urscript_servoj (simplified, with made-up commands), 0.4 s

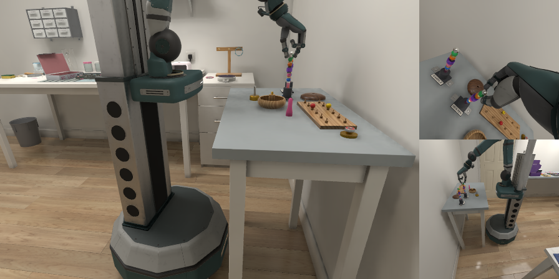R joints -16 -1 126 18 0, 496 141 968, 0 0 -100, 96 28 0, 8, tips 11 31 125, 20 63 126, 6 44 75. Torso joints 526. Base. Camera 477 -845 1033, -27 88 -39, 96 28 -3
servoj([-0.2805, -0.0143, 2.1953, 0.3150, -0.0020])
rq_move(234)
set_thumb([0.011, 0.031, 0.125])
set_index([0.020, 0.063, 0.126])
set_middle([0.006, 0.044, 0.075])
set_torso([0.526])
set_base([0.000, 0.000, 0.0000])

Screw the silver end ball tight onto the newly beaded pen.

servoj([-0.2794, -0.0139, 2.1952, 0.3149, -0.0026])
rq_move(255)
set_thumb([0.006, 0.042, 0.125])
set_index([0.024, 0.052, 0.125])
set_base([0.000, 0.000, -0.0001])
